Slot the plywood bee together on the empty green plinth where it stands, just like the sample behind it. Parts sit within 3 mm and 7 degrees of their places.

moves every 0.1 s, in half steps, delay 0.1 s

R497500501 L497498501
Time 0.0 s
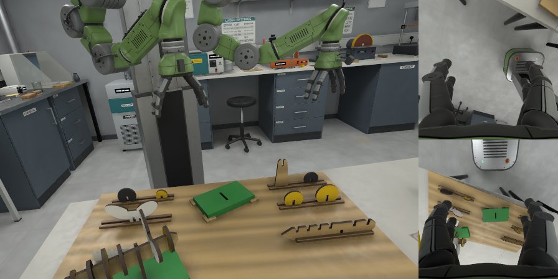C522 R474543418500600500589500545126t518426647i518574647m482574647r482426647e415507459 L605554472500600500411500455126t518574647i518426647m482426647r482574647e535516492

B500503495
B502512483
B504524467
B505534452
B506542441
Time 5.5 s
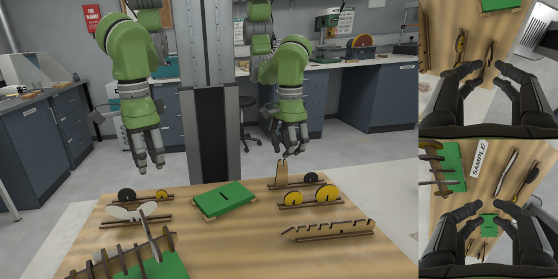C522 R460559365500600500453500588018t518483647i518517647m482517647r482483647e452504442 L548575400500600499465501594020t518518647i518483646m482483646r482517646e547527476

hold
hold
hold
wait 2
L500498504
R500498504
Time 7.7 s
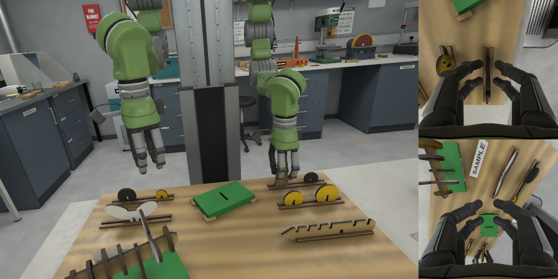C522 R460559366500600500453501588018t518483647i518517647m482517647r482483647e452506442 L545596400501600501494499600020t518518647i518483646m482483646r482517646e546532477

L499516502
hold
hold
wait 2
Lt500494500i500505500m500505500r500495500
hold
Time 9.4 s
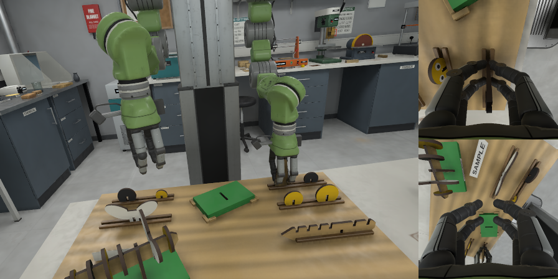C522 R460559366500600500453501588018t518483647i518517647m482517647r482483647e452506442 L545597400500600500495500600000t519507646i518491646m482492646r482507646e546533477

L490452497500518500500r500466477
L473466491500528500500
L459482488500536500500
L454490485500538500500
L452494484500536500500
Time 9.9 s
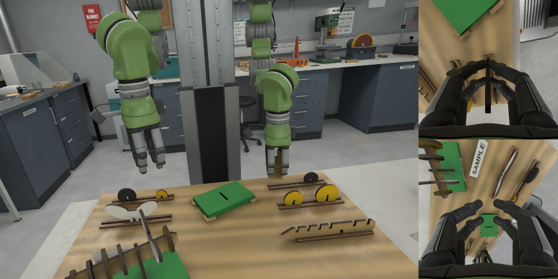C522 R460559366500600500453501588018t518483647i518517647m482517647r482483647e452506442 L539590398501600500518500598000t519507646i518491646m482492646r482507646e546531475

L450498483499536502500t500481489i500529482m500528483r500473484
L449500485499536502500t500483491i500527485m500525486r500476487
L447498484500536500500r500475486e487488473
L448498482500536500500
L448500482499538502500t500481490i500528484m500527484r500474485
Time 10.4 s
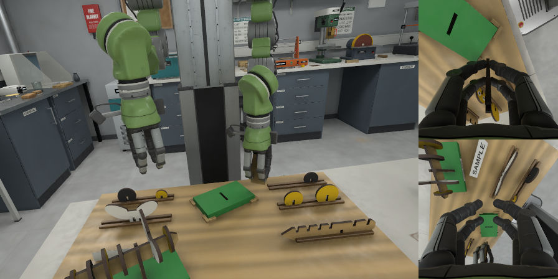C522 R460559366500600500453501588018t518483647i518517647m482517647r482483647e452505442 L524589392501600500553499585000t519507646i518491646m482492646r482508646e542528467

L447502484499538502500t500480489i500530482m500529483r500472484
L448500482499536502500
L450498483500536500500
L450498483500536500500t500482491i500527485m500525486r500475486
L451500486499534502500
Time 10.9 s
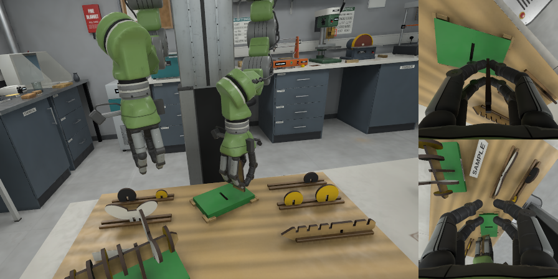C522 R460559366500600500453501588018t518483647i518517647m482517647r482483647e452506442 L509590387501600500579499562000t519507646i518491646m482492646r482508646e536526459

L455500486499532502500
L469498491499522502500
L486498497499510502500
hold
hold
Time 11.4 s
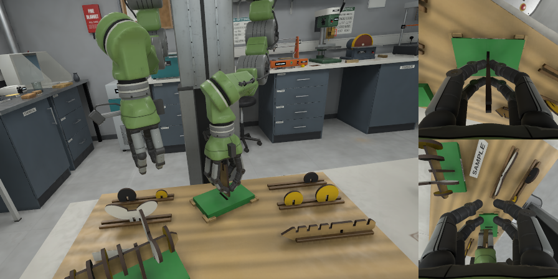C522 R460559366501600500453501588018t518483647i518517647m482517647r482483647e452506442 L502590385500600500588500547000t519507646i518491646m482492646r482508646e533525456

hold
L502498501500500500500
hold
hold
hold
L496506512501502498500
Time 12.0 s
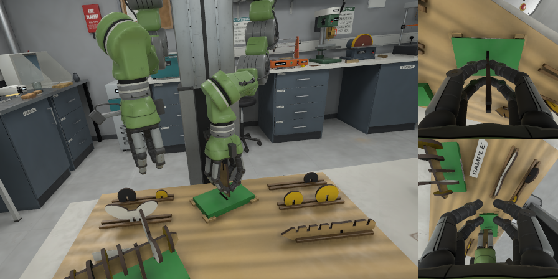C522 R460559366501600500453501588018t518483647i518517647m482517647r482483647e452506442 L503590385500600500588500547000t519507646i518491646m482492646r482508646e533525456

L493514519501504498500
L494516515
L496512507
L498510504
L501510503
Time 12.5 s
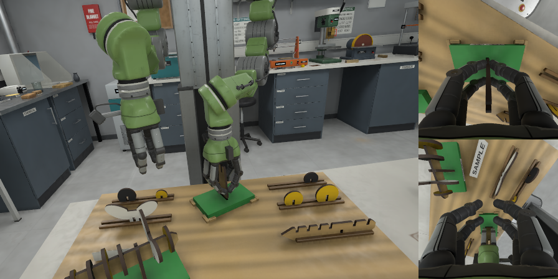C522 R460559366501600500453501588018t518483647i518517647m482517647r482483647e452506442 L501593387501600500589499546000t519507646i518491646m482492646r482508646e533526457

L502510501
L502514501
L501516503t499481489i500528483m500527484r500474485
L501514503t499480489i500530482m500529483r500472484
L501510503t499477487i500533479m500532480r500469481
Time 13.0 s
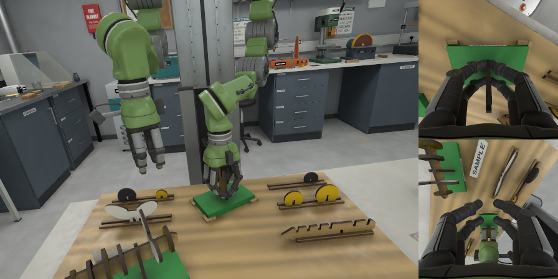C522 R460559366501600500453501588018t518483647i518517647m482517647r482483647e452506442 L501597387501600500589499546000t518507646i518491646m482492646r482508646e533527456

Lt500475485i500536476m500535477r500466478
hold
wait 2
L503502504t500487494i500520490m500519491r500481491
L502500505t499500500i500501500m500501500r500499500
Lt500501500i500499500m500499500r500501500
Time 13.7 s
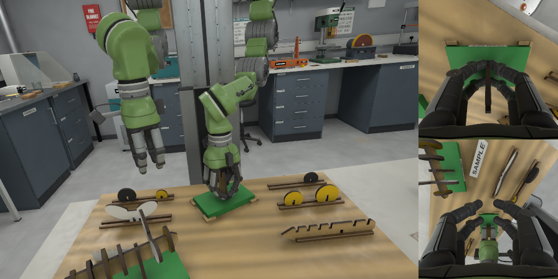C522 R460559366501600500453501588018t518483647i518517647m482517647r482483647e452506442 L501597387501600500589499546000t519507646i518491646m482492646r482508646e533527457

L503500504t500502500i500499500m500499500r500501500
Lt500502499i500499499m500499499r500501499
L501496503t500502499i500498499m500498499r500502499
L501474503t500502499m500498499r500503499
L499448502t500502500i500498500r500502500
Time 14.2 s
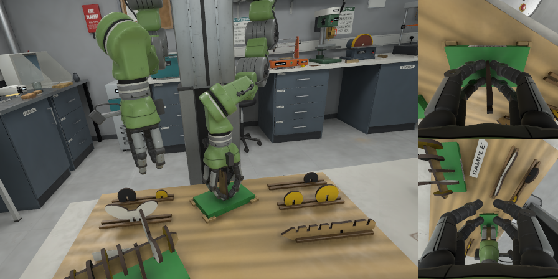C522 R460559366501600500453501588018t518483647i518517647m482517647r482483647e452506442 L501596387501600501589499546007t518510646i518488646m482489646r482511646e533527457

L499436502i500499500m500499500
L499434502t500502501m500499501r500501501
L500432500501502498500i500500501
L503432499501508498500
L513446493500520500500
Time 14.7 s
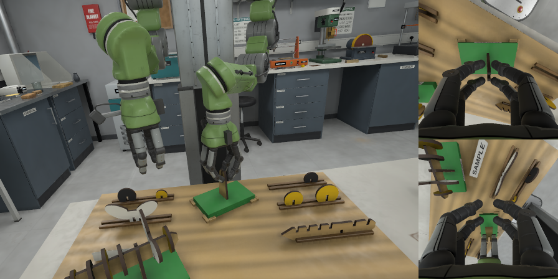C522 R460559366501600500453501588018t518483647i518517647m482517647r482483647e452506442 L501579387501600500590499545011t518513646i518486646m482487647r482513646e533522457

L525464486500530500500
L538484479503536499500
L544498476503538499500
Re501502498 L545506474500536500500e512486486
L548508473498536499500
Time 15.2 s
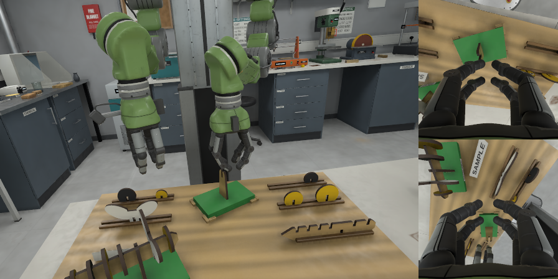C522 R460559366501600500453501588018t518483647i518517647m482517647r482483647e452506442 L510573382501600501599499516011t518513646i518487647m482487647r482513646e535518453

L548508473498538499500
L548510473500538500500
L549510471500536500500
L550510474500536500500
L550510474498536499500
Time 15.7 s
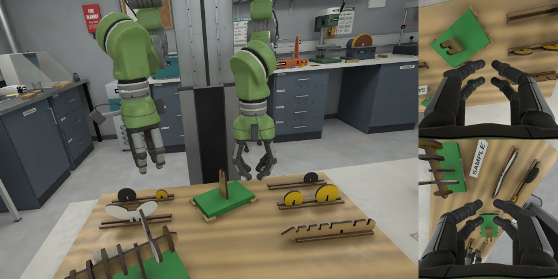C522 R460559366501600500453501588018t518483647i518517647m482517647r482483647e452506442 L521576375501600501599499485011t518513646i518487647m482487647r482513646e538517450

L548510473498536499500
L548510473500538500500
L548510473500538500500
L548510473497536501500
L548508473497536501500
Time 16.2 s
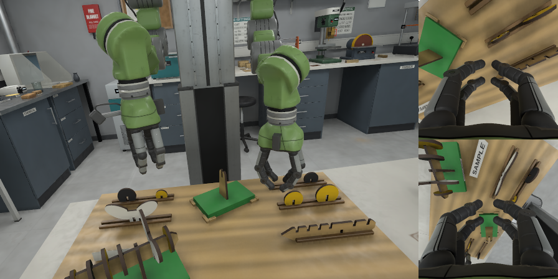C522 R460559366501600500453501588018t518483647i518517647m482517647r482483647e452506442 L536579366500600500586500448011t518513646i518487647m482487647r482513646e543514442

L548510473500536500500
L549510471500536500500
L548510473498536499500
L548508473498538499500
L548508473498538499500
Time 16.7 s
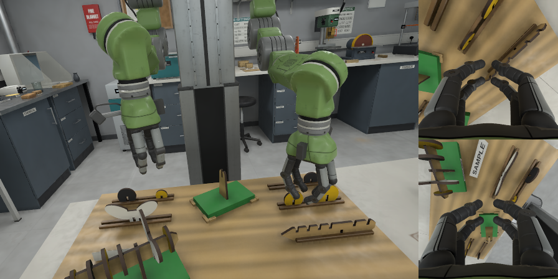C522 R460559366501600500453501588018t518483647i518517647m482517647r482483647e452506442 L548582359500600500566500425011t518513646i518487647m482487647r482513646e547512436

L548508473498536499500
L547508475500534500500
L541506478500530500500
L524504488498518499500
L507500499498506499500
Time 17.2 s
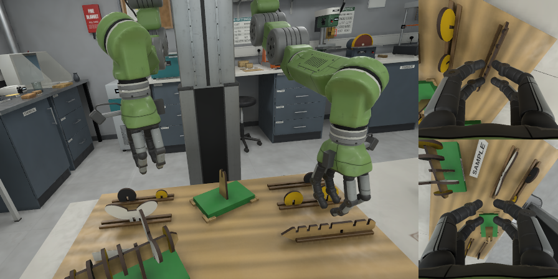C522 R460559366500600500453501588018t518483647i518517647m482517647r482483647e452506443 L560585351500600501537501407011t518513646i518487647m482487647r482513646e553506426

hold
hold
hold
hold
L502508501500510500500t500503500i500497500m500497500r500503500
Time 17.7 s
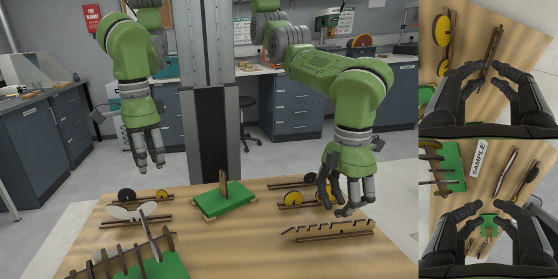C522 R460559366501600500453501588018t518483647i518517647m482517647r482483647e452506443 L561585351500600500535500406011t518513646i518487647m482487647r482513646e553506426

L504516500500518500500t500505500i500495500m500495500r500505500
L508522502500526500500
L510524503500530500500
L509534505500528500500
L507540504498524499500
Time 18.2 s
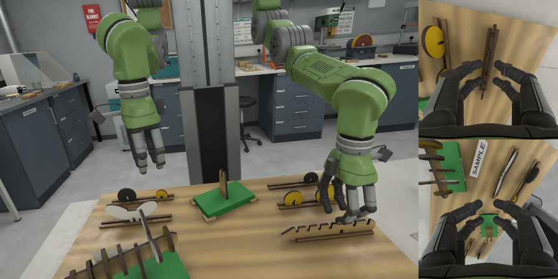C522 R460559366500600500453501588018t518483647i518517647m482517647r482483647e452506443 L563591350500600500515500401020t518518646i518482647m482482647r482518646e554506424

L503538504498514499500
L501528503
L499514502
hold
hold
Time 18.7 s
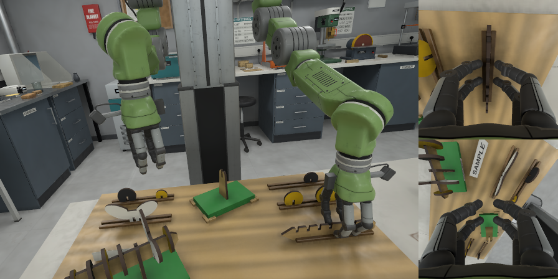C522 R460559366500600500453501588018t518483647i518517647m482517647r482483647e452506443 L564599350500600500506500400020t518518646i518482647m482482647r482518646e554507422

hold
hold
Lt500497500i500504500m500503500r500498500
Lt500495500i500506500m500505500r500496500
Lm500505500r500496500
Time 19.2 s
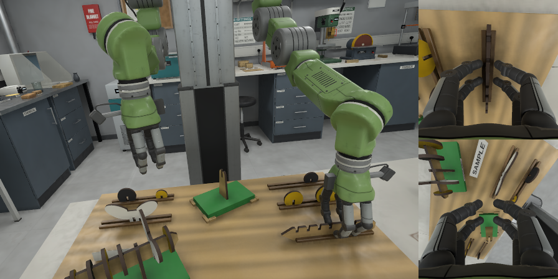C522 R460559366500600500453501588018t518483647i518517647m482517647r482483647e452506443 L564599351500600500506500400016t518516646i518484647m482484647r482517646e554507422

Lt500495500i500506500m500505500r500496500
Lt500495500i500506500m500505500r500495500
Lt500495500i500506500m500505500
Lt500495500i500506499m500505500r500495500
Lt500501500i500501499m500506500r500495500
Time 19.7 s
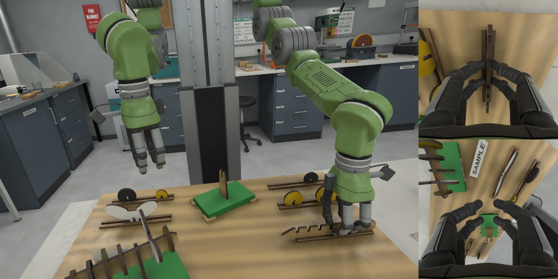C522 R460559366500600500453501588018t518483647i518517647m482517647r482483647e452506443 L564599351500600500506500400004t518510647i518490648m482490647r482511646e554507422

Lt500501500m500501500r500495500
Lt500489495i500516492m500515493r500487494
Lt500479489i500530483m500528483r500474484
Lt500472484i500539474m500537474r500464475
L498494504
L495474506t500475485r500466477
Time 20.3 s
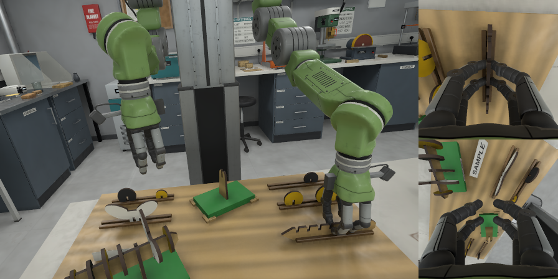C522 R460559366500600500453501588018t518483647i518517647m482517647r482483647e452506443 L564599351500600500506500400000t518508646i518492646m482492646r482508646e554507422

L485454512500496500500
L457450532500490500500
L431456550500486500500
L419460557502484501500
L414462557502482501500
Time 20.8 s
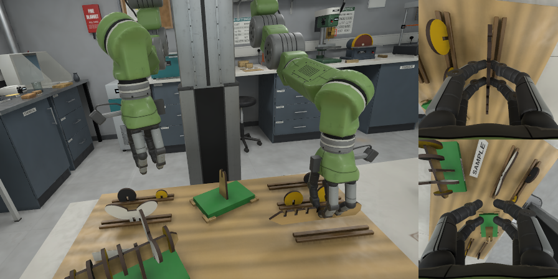C522 R460559366500600500453500588018t518483647i518517647m482517647r482483647e452506443 L555589356501600499513499401000t518508646i518493646m482492646r482508646e550511433

L414464557502482501500
L417464556502484501500
L417464556502484501500
L417466556502484501500
L414466557502484501500
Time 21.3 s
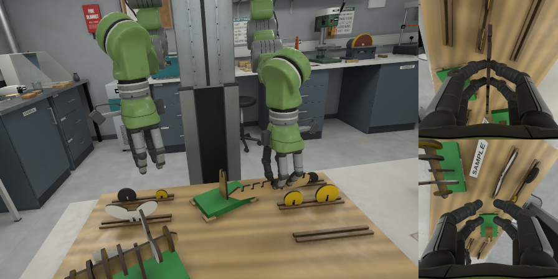C522 R460559366500600500453500588018t518483647i518517647m482517647r482483647e452506442 L530578372501600499529499404000t518508646i518493646m482492646r482508646e541515451

L414464557502482501500
L417464556502482501500
L420470555502484501500
L434486545501486503500
L455500531501488503500
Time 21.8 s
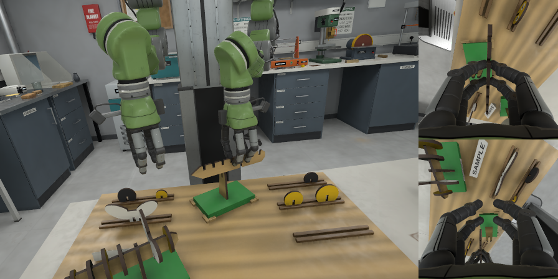C522 R460559366501600500453501588018t518483647i518517647m482517647r482483647e452506442 L510570386501600499543499410000t518508646i518493646m482492646r482508646e536515458

L478504516
hold
hold
Lt500474484m500535476
hold
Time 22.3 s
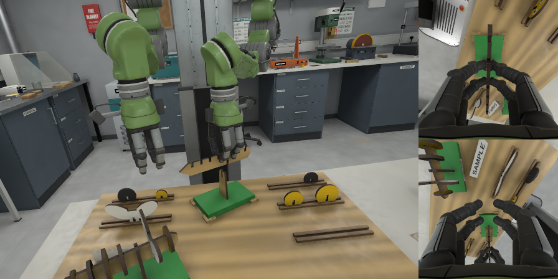C522 R460559366501600500453501588018t518483647i518517647m482517647r482483647e452506442 L504570389500600500547500412000t518508646i518493646m482492646r482508646e535516460

hold
hold
L488508496501500503500
L480518492500500504500
L484522492
L492520498
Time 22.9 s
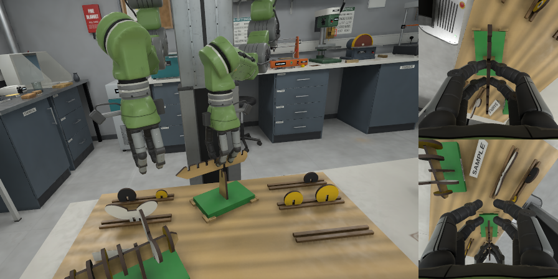C522 R460559366501600500453501588018t518483647i518517647m482517647r482483647e452506442 L501573388498600500547501412000t518508646i518492646m482492646r482508646e534516458

L499518502
L501516503
L501518503
L501520503
L501524503
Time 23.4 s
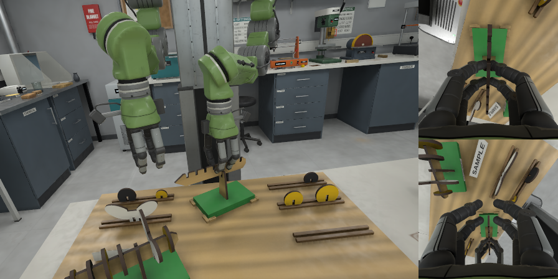C522 R460559366501600500453501588018t518483647i518517647m482517647r482483647e452506442 L501577387498600500547501412000t518508646i518492646m482492646r482508646e534518458

L501526503
L501526503
L499522502501498498500i500538474m500535477r500467478
L498520504502498496500
L498518504502500496500
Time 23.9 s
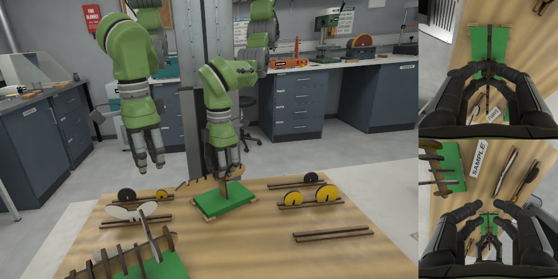C522 R460559366501600500453501588018t518483647i518517647m482517647r482483647e452506442 L500582387499600500548501412000t518508646i518492646m482492646r482508646e534520457

L501514503
Le498484495
hold
Le499490497
hold
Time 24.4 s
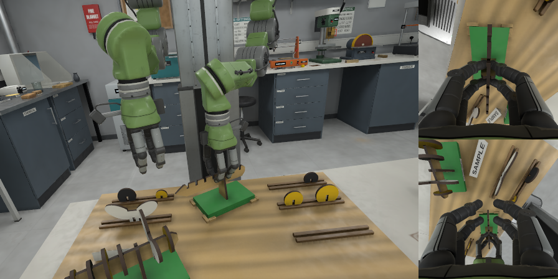C522 R460559366501600500453501588018t518483647i518517647m482517647r482483647e452506442 L500583387500600501548501412000t518507646i518492646m482492646r482508646e533518456

hold
L501504503t500480489i500530482m500527484r500474485
L501500503t500493497i500511495m500510496r500491496
L499500502t500501500i500500501m500499500r500501500
L501500503t500501500i500499500m500499500
Lt500502500i500499500m500499500r500501500
R504502505 L501496503i500498499m500498499r500501499
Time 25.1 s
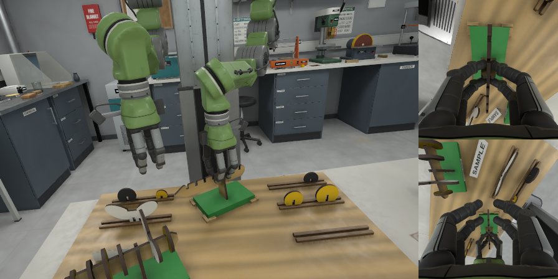C522 R460559366501600500453501588018t518483647i518517647m482517647r482483647e452506442 L500583387500600501548501412004t518510646i518490647m482490647r482510646e533518456

R520518513 L501476503t500502499i500498499r500502499
R540538523 L504456500
R555552533501500498500 L520448497500502500500m500499500r500501500
R563558535 L539452493500506500500t500501501i500498501m500498501r500501501
R559556533501500498500 L566480489500508500500r500501501
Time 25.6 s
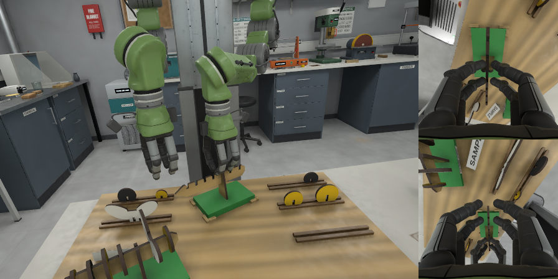C522 R469568371501600500453500588018t518483647i518517647m482517647r482483647e454512447 L502574386500600500547501412008t518512645i518488646m482488646r482512645e534515457

R547544527 L588510482501508498500t500501501r500501501
R526524516 L594526479501508498500i500499500
R511508506 L594530479498508499500
L594530479498508499500
L592528482498508499500
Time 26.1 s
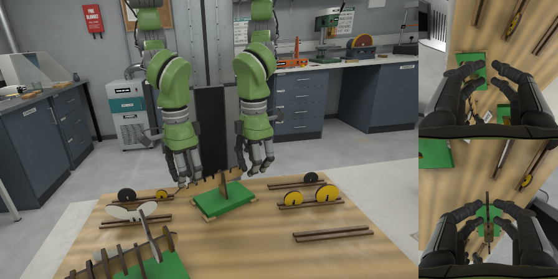C522 R478577375501600501453500588018t518483647i518517647m482517647r482483647e456515449 L526578381500600501540501408011t518513647i518487647m482487647r482513647e542516456

L583524484498508499500
L567520487498506499500
L538510492
hold
hold
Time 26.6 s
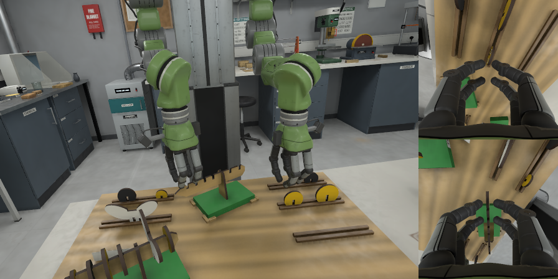C522 R477576375502600501453500588018t518483647i518517647m482517647r482483647e456515449 L543584377499600500535500406011t518513647i518486647m482487647r482513647e546517454

hold
hold
hold
R499518502 L504506502500510500500t500503500i500498500m500497500r500503500
R499536502 L506512501500520500500t500505500i500495500m500495500r500505500
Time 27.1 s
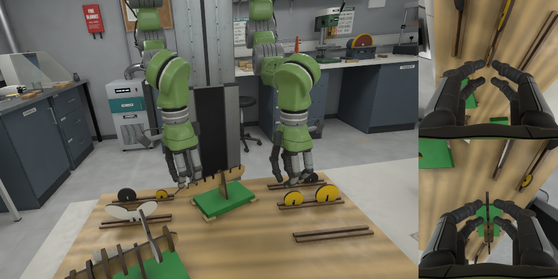C522 R477577375502600501453500588018t518483647i518517647m482517647r482483647e456515449 L543584377500600500534500406011t518513647i518486647m482487647r482513647e546517455

R499536502497500501500 L510516503500526500500i500496500
R499528502 L511520501500530500500
R501516503 L510530503500528500500
L509538505498524499500
L505536503498514499500
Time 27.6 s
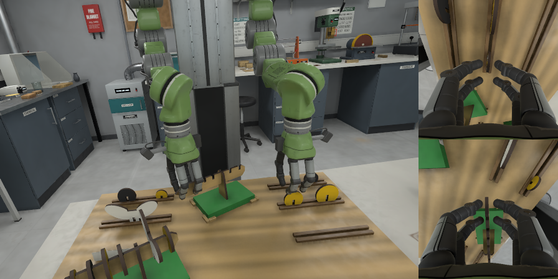C522 R477585375501600500453501588018t518483647i518517647m482517647r482483647e456518450 L546590377500600500510500401020t518518647i518482647m482482647r482518647e546519454

L502530501
L499516502
hold
hold
hold
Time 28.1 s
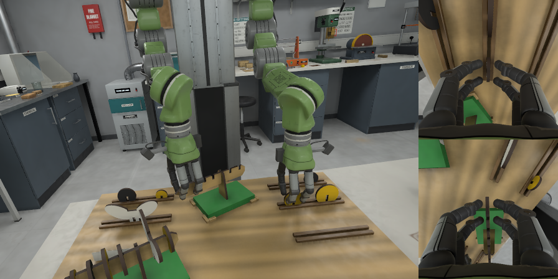C522 R477585375501600500453501588018t518483647i518517647m482517647r482483647e456518450 L546596377500600500506500400020t518518647i518482647m482482647r482518647e546520454

hold
Rt500505500i500495500m500495500r500505500 Lt500495500i500505500m500505500r500495500
hold
Rt500505500i500495500m500495500r500505500 Lt500495500i500505500m500505500r500495500
Rt500505500i500494500m500494500r500506500 Lt500495500i500506500m500506500r500495500
Rt500505500i500495500m500495500r500505500 Lt500495500i500506500m500505500r500495500
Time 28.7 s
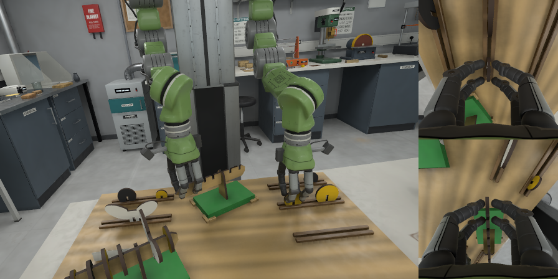C522 R477585375501600500453501588009t518488647i518513647m482513647r482487647e456518450 L546596377500600500506500400011t518513647i518487647m482486647r482514647e546520454

Rt500505500i500494500m500494500r500506500 Lt500495500i500506500m500506500r500495500
Rt500501499i500498499m500498499r500502499 Lt500497500i500503500m500506500r500494500
Rt500510495i500484492m500484492r500515492 Lt500495498i500508497m500507497r500493497
R499500502t500520488i500471482m500471482r500528482 Lt500485492i500522488m500521489r500479489
Rt500526484i500463475m500464475r500537475 Lt500476486i500534478m500533478r500467479
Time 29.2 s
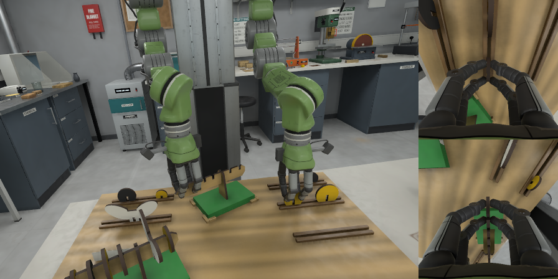C522 R477585375501600500453501588002t518491647i518509647m482509647r482491647e456518450 L546596377500600500506500400003t518509647i518490648m482491648r482510648e546520454

R499498502i500465476m500465476r500535476 L500484500500504500500t500474484i500537474m500536475r500464475
R503496504499500502500r500535477 L499456502500510500500r500465476
Rt500524486 L495434504500518500500i500536475
R503496504 L488424510500528500500t500476485
L478432516500536500500
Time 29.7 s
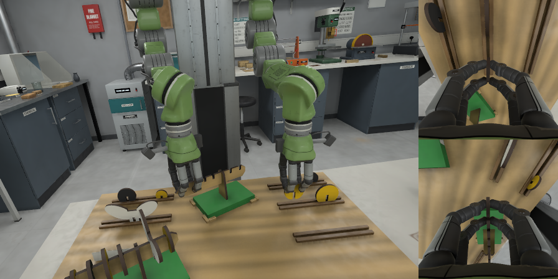C522 R478584375500600499453501588000t518493645i518508646m482508646r482492646e456518450 L545586378500600499496499400000t518507646i518492646m482492646r482508646e546517456

L467448521500538500500
L458462525501538498500
L453472530503538499500
L451476533502538501500
L449478532500536500500
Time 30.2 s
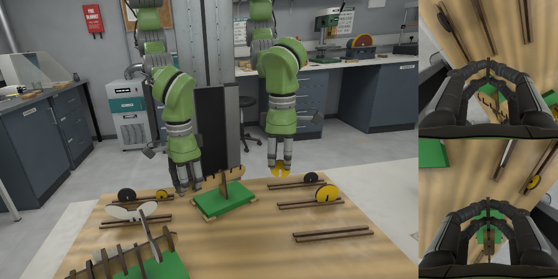C522 R478584375500600499453501588000t518493646i518508646m482508646r482492646e456518450 L536575383501600500465500406000t518507646i518492646m482492646r482508646e544514460

L449480532500536500500
L449480532502538501500
L449480534502538501500
L449482532500536500500
L449484532500538500500
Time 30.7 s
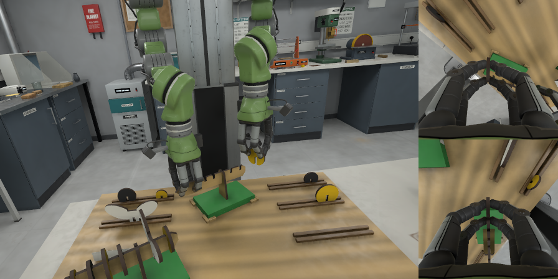C522 R478584375500600499453501588000t518493646i518508646m482508646r482492646e456518450 L523569392501600500434500425000t518507646i518492646m482492646r482508646e542511466

L450486531500538500500
L459492526500534500500
L475504518502526501500
L488510510502518501500
L495506504
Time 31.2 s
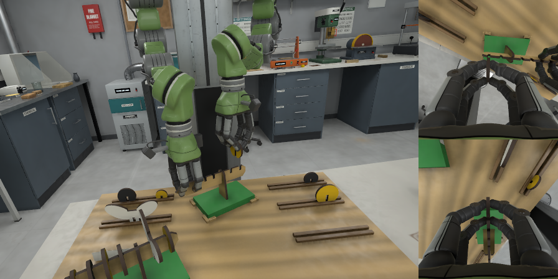C522 R478584375500600499453501588000t518493646i518508646m482508646r482492646e456518450 L511567398501600499414501449000t518507646i518492646m482492646r482508646e540510470

L499500502499502502500
L501500503
hold
hold
hold
